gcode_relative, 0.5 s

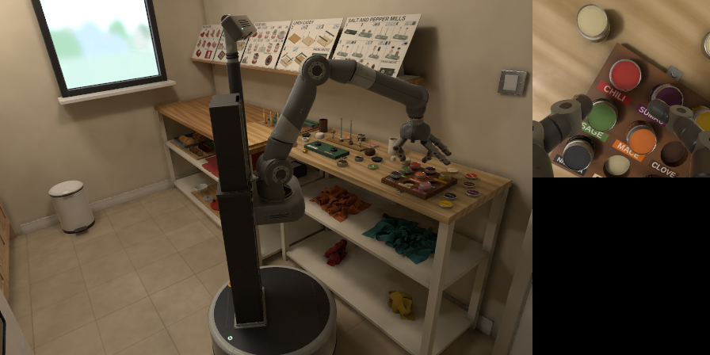R 649 89 85, 16 22 -96, 86 -51 3, 60, tips 0 -44 176, 30 124 157, 0 40 178, -30 124 157. Base. Camera 3 -1243 675, 2 91 -42, 100 -5 -8

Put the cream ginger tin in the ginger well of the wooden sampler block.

G91 G1 X14.1 Y93.0 Z-5.7 A-6.2 B3.5 C7.2 S60.4
